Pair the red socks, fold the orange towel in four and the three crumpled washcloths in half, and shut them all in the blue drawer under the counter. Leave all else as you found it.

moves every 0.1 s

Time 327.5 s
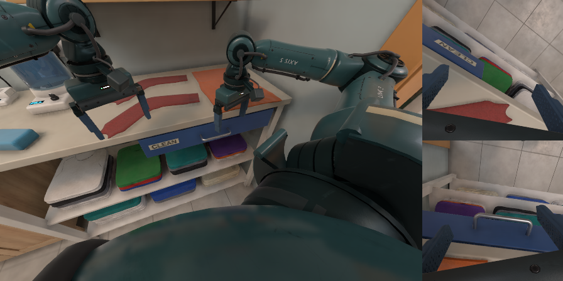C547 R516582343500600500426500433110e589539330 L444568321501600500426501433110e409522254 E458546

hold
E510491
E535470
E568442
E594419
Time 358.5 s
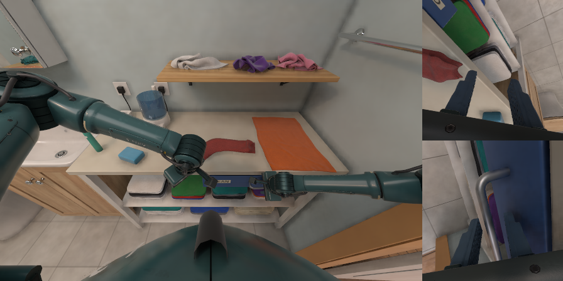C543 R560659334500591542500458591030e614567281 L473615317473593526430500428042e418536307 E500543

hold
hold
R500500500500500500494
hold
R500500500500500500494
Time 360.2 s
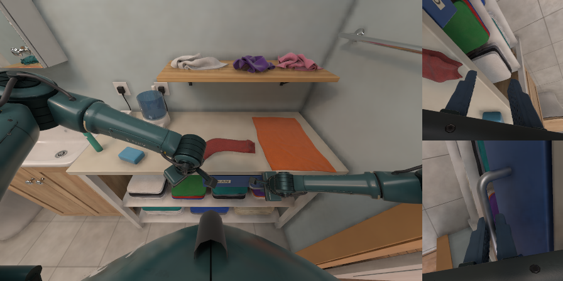C543 R560659334500591542500458591010e614567282 L473615317473593526430500428042e418536307 E500543

R500500495
R500500489499500500500
R500500480497500500500
R500500474496500500500
R500500470493500500500
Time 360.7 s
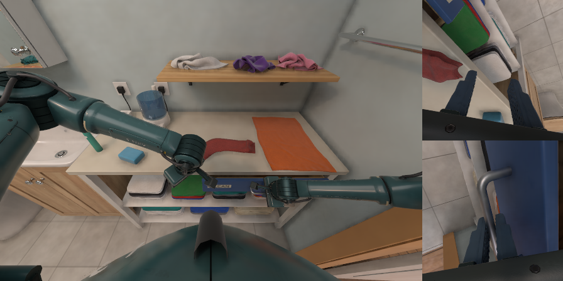C543 R560659326500592539500461592010e616567279 L473615317473593526430500428042e418536307 E500543

R500500470491500500500
R500500471491500500500
R500500472491500500500
R500500472491500500500e503495498
R500500471491500500500e503495498
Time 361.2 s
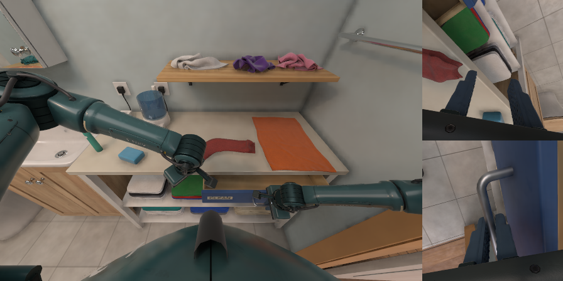C543 R560660311500597524500476597010e618566276 L473615317473593526431500428042e418536307 E500543

R500500472492500500500e504497496
R500500472493500500500e504499495
R500500472494500500500
R501500472494500500500
R501500472494500500500
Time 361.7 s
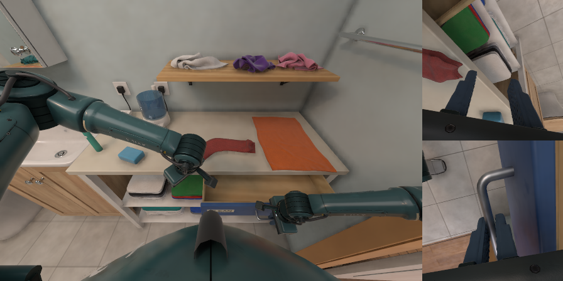C543 R560659297500599513500487599010e620565274 L473615317473593526430500428042e418535307 E500543

R501500472494500499500
R501500475494500499500
R501500479495500500500
R501500484496500500500
R501500488497500500500
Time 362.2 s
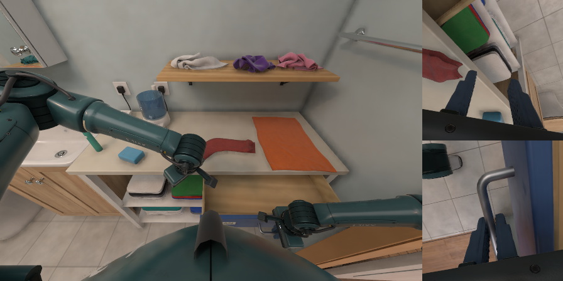C543 R560659287500600505500495600010e622565271 L473615317473593526431500428042e418535307 E500543

R501500494
hold
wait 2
R501500497
R501500495499500500500
R501500493498500499500
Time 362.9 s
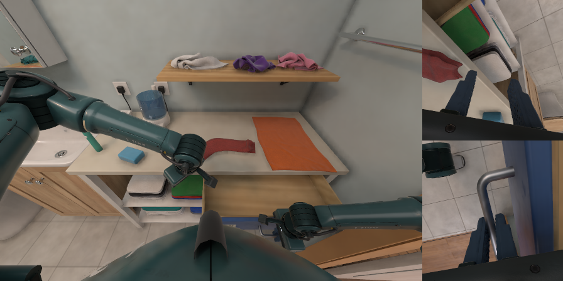C543 R560659285500600504500496600010e622565270 L473615317473593526431500428042e418535307 E500543

R501500494
R501500493498500500500
R501500493
R501500493
R501500494499500499500
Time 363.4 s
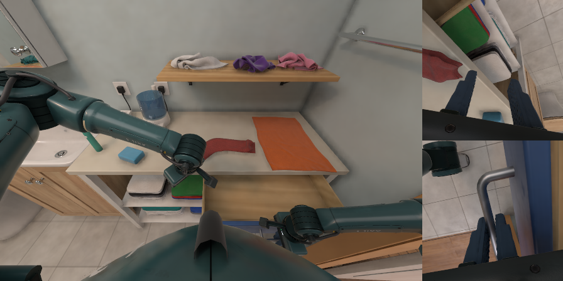C543 R560659281500600502500498600010e623565269 L473615317473593526430500428042e418535307 E500543

R501500493498500499500
R501500493
R501500493498500500500e500497501
R501500493
R501500494
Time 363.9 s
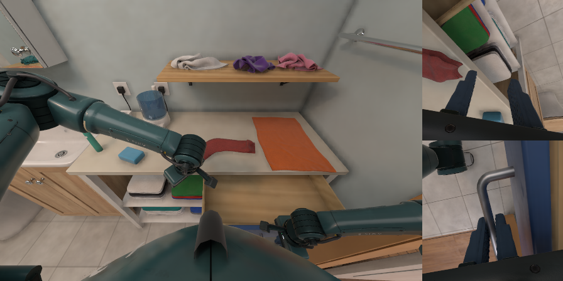C543 R560660278500600499500501600010e623566269 L473615317473593526430500428042e418536307 E500543

R501500493499500500500
R501500493498500500500
R501500493
R501500493
R501500493499500500500
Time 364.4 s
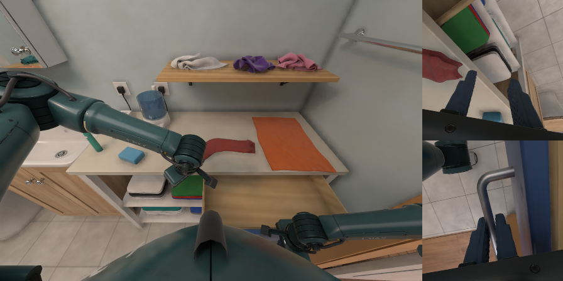C543 R560660275500600498500502600010e623566268 L473615317473593526430500428042e418536307 E500543

R501500494498500499500
R501500494
R501500493498500500500
R501500493
R501500493
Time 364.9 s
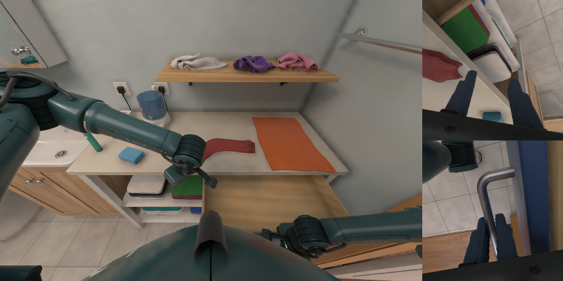C543 R560660272500600495500505600010e623566267 L473615317473593526430500428042e418536307 E500543

R502500493499500499500
R502500493498500499500
R502500494
R501500494498500500500
R502500493
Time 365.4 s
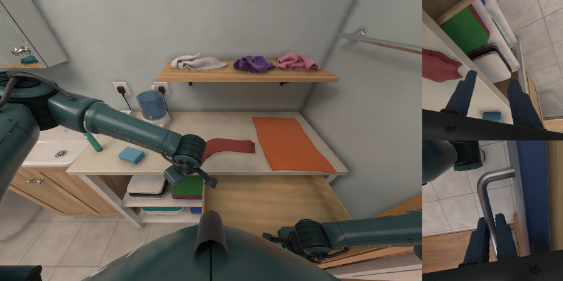C543 R560660268500600493500507600010e624566267 L473615317473593526431500428042e418536307 E500543

R502500493
R502500493499500499500
R502500493498500499500
R502500493
R502500493
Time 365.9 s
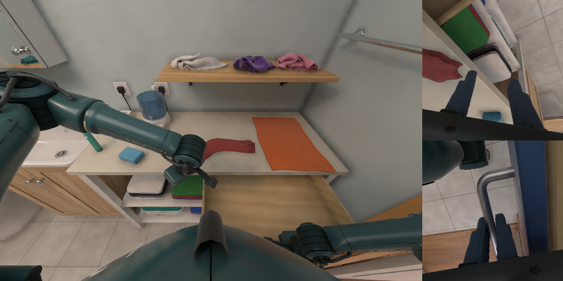C543 R560660265500600491500509600010e624567266 L473615317473593526431500428042e418536307 E500543

R502500493498500500500
R502500493
R502500495
hold
hold
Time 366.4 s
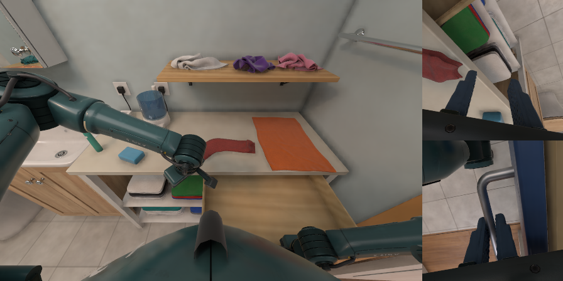C543 R560660262500599490500510599010e624567265 L473615317473593526431500428042e418536307 E500543

hold
R500500500500500500500
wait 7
R500500500500500500516
hold
hold
hold
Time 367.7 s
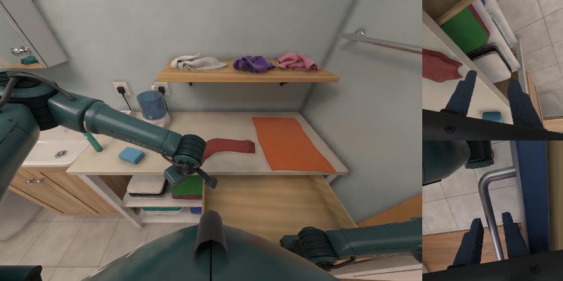C543 R560660262500599489500511599026e624567265 L473615317473593526430500428042e418536307 E500543

hold
R501499501
R501496501
R501489501500500499500
R501481501
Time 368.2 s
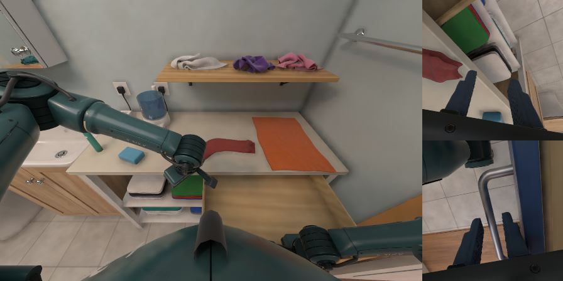C543 R560657263500599490500510599026e625566264 L473615317473593526431500428042e418536307 E500543

R501473501
R500470500
R500480500
hold
hold
hold
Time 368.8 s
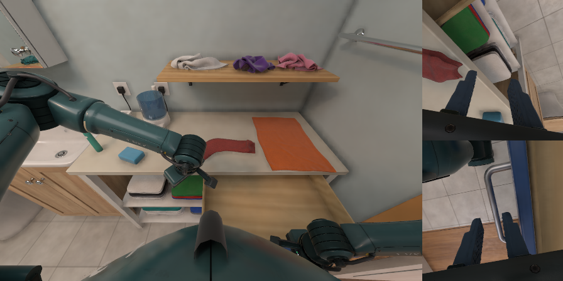C543 R561647262501599490500510599026e628561261 L473615317473593526431500428042e418536307 E500543

hold
R499491506501497500524
R499487510501496501500
R499490508501497501500
hold
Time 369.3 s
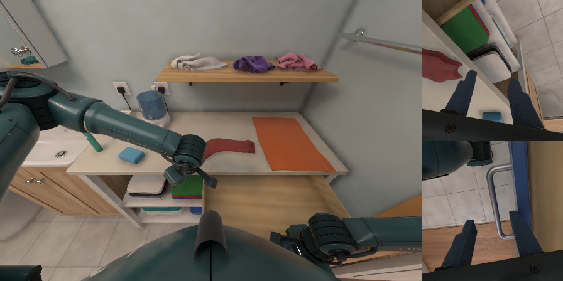C543 R560644265500600490496510599049e628559261 L473615317473593526430500428042e418536307 E500543

hold
hold
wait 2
R499496511497500500500
R499492523495500500500
R497486538498495500500
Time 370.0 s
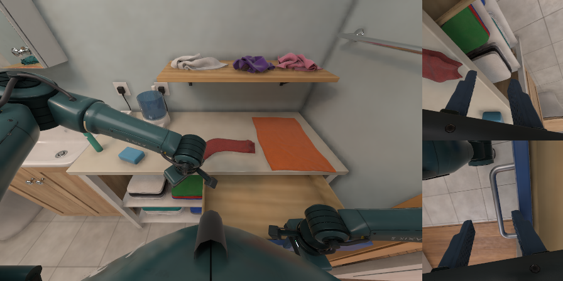C543 R560642269500599486496514599050e627559263 L473615317473593526431500428042e418536307 E500543

R495482544501490500500e493489522
R492481547504486501500e491490523
R491481548506485501500e491491521
R489481547507484502500e489490521
R487481546508484502500
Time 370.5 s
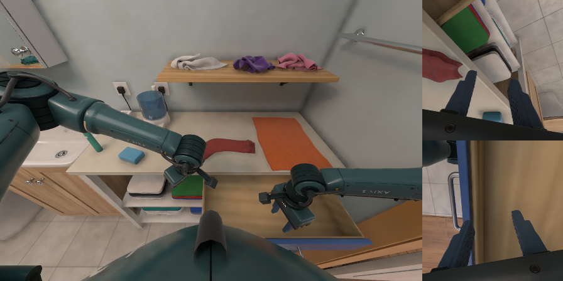C543 R556632293501600493472507596050e622554274 L473615317473593526431500428042e418536307 E500543

R486484543508484501500
R487487539507484500500
R487490535507483499500
R487491533507483499500
R487491532507483499500
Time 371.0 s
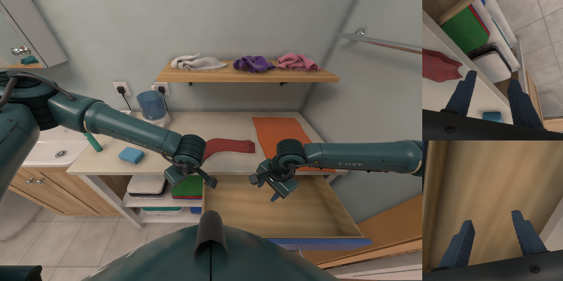C543 R549625313501600506445496583050e615551284 L473615317473593526430500428042e418536307 E500543

R487491530507484499500
R486492528508484498500
R485493527508483498500
R484493527507483498500e486493514
R484494526507484499500
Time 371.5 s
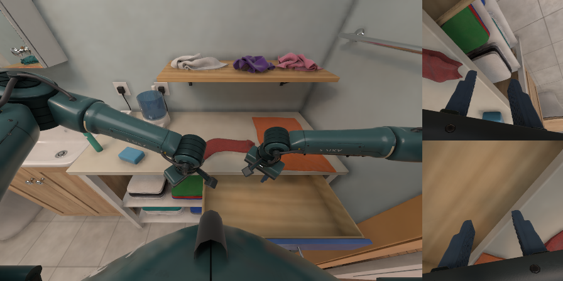C543 R542621328501598519422489562050e608548292 L473615317473593526430500428042e418536307 E500543

R484494526507484499500
R484495525507483498500
R483496527507483498500
R482497527507483498500
R481498529507484498500
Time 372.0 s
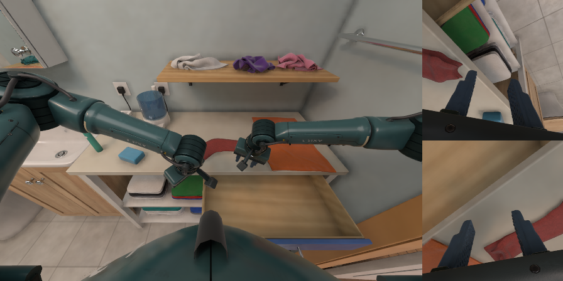C543 R533619341497595530407486534050e601547298 L473615317473593526431500428042e418536307 E500543

R480499530507484498500
R478500531507483498500
R476500532507483497500
R474502533507484496500
R473503533507484496500
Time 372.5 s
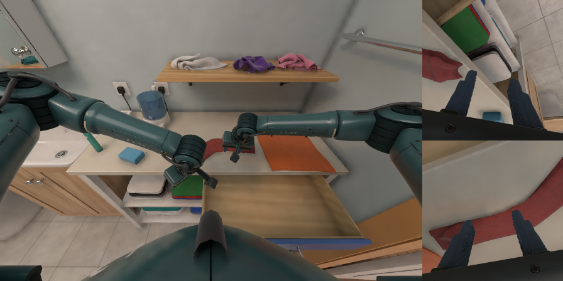C543 R521619358491592539401489504050e589548304 L473615317473593526430500428042e418536307 E500543

R474505533507484496500
R475506533507484496500
R476507533507484496500
R479509532507485496500
R485515527505489497500
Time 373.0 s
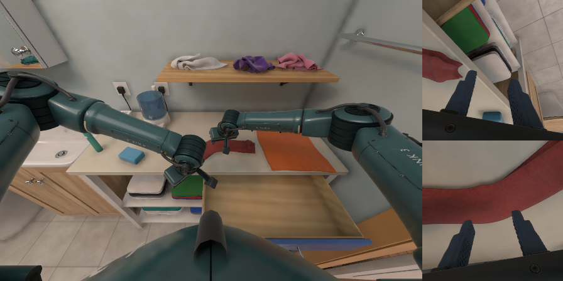C543 R508622376486587547403498474050e574552309 L473615317473593526431500428042e418536307 E500543

R490519522503494499500
R495519515501498500500
R497516510
R498510505
hold
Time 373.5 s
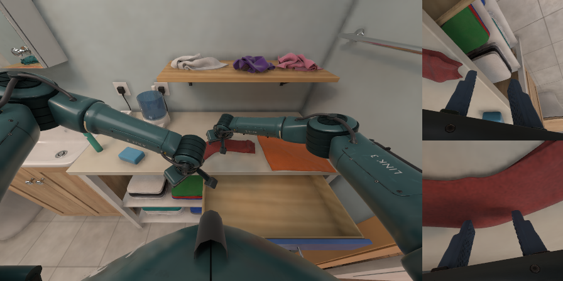C543 R505631383484587548405500469050e566558310 L473615317473593526430500428042e418536307 E500543

hold
hold
R501501500
R501502500
R500504500
R500504500
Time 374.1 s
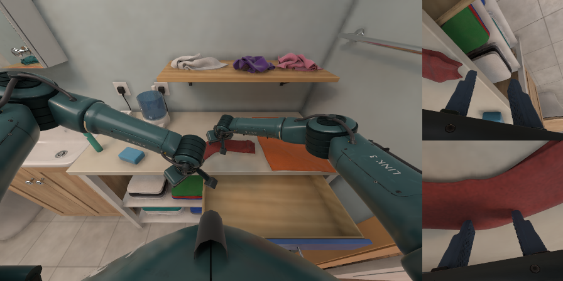C543 R505631383484586548405500469050e566559310 L473615317473593526430500428042e418536307 E500543

R499504499
R500504500
R500504500
R500503500
R500504500
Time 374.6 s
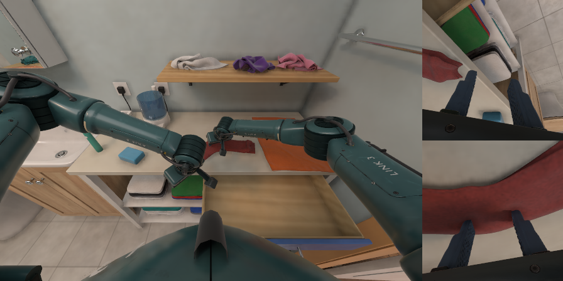C543 R505633383484586548405500469050e565560310 L473615317473593526431500428042e418536307 E500543

R500504500
R500504500
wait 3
R500505500500500500493
hold
R501504499499500500493
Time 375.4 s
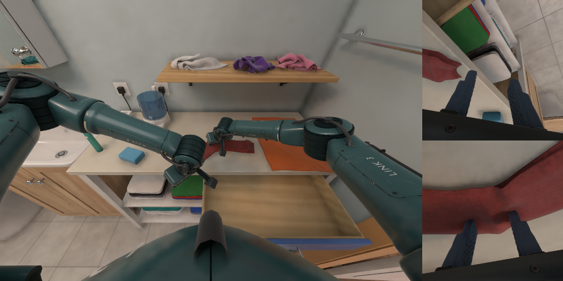C543 R505633384484586549405500469043e565560310 L473615317473593526431500428042e418536307 E500543

R501504499499500500493
R501505500499500500493
R501505499499500500493
R501505499499500499493
R501505499499500499493
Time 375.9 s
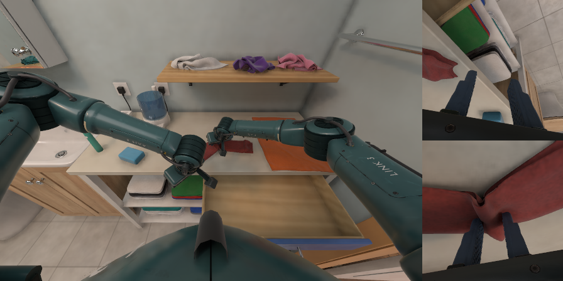C543 R505633383484586548405500469026e565560310 L473615317473593526430500428042e418536307 E500543

R500505499499500500493
hold
R501505500500500500493
hold
R501504499499500499495
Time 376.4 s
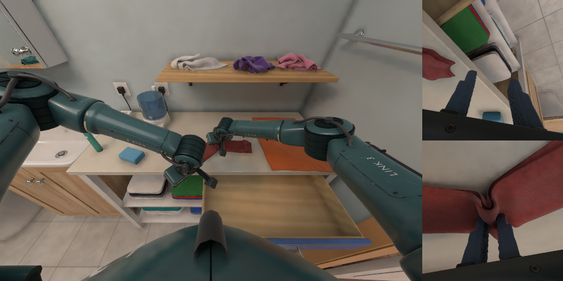C543 R505633384483586549405500469013e565560310 L473615317473593526430500428042e418536307 E500543

hold
R501505500499500500497
hold
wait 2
R501505499499500499497
hold
